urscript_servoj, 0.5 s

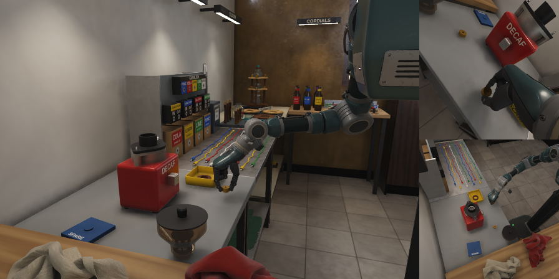R joints -5 43 -17 105 41 -48 -5, 446 -228 762, 1 0 -100, 90 43 1, 11, tips 15 26 124, 16 60 125, 7 44 64, -10 41 58, -22 40 52. Torso joints 754. Base. Camera 183 675 1167, 32 -92 -25, -94 -33 -1
servoj([-0.0864, 0.7447, -0.2893, 1.8239, 0.7213, -0.8370, -0.0845])
rq_move(227)
set_thumb([0.015, 0.026, 0.124])
set_index([0.016, 0.060, 0.125])
set_middle([0.007, 0.044, 0.064])
set_ring([-0.010, 0.041, 0.058])
set_little([-0.022, 0.040, 0.052])
set_torso([0.754])
set_base([0.000, 0.000, 0.0000])

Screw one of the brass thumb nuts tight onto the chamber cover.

servoj([0.2122, 0.8035, -0.3277, 1.8453, 0.9165, -1.0816, -0.1370])
rq_move(255)
set_thumb([0.016, 0.040, 0.121])
set_index([0.018, 0.047, 0.120])
set_middle([0.007, 0.045, 0.063])
set_ring([-0.010, 0.042, 0.056])
set_little([-0.022, 0.042, 0.050])
set_base([0.000, 0.000, 0.0002])
